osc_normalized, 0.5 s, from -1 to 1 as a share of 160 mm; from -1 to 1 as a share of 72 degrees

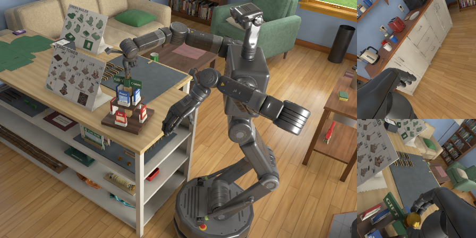R 579 -112 308, 0 0 -100, 16 -99 0, 27, tips 15 25 124, 24 67 126, 6 68 125, -10 42 56, -22 42 51. L 278 430 415, 0 0 -100, -86 -51 0, 96, tips 15 12 123, 21 -106 124, 4 -106 125, -13 -107 122, -28 -104 102. Base. Camera 265 1403 1183, 1 -80 -60, -100 -7 7

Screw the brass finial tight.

[-0.004, -0.004, -0.005, -0.001, 0.004, -0.005, 0.20, -0.003, -0.036, 0.001, -0.001, 0.041, 0.001, 0.000, 0.032, 0.000, 0.001, -0.014, 0.038, -0.003, -0.011, 0.031, -0.003, -0.003, 0.001, 0.000, 0.000, 0.000, -1.00, 0.000, 0.000, 0.000, 0.000, 0.000, 0.000, 0.000, 0.000, 0.000, 0.000, 0.000, 0.000, 0.000, 0.000, 0.000, 0.000, 0.000, 0.000]
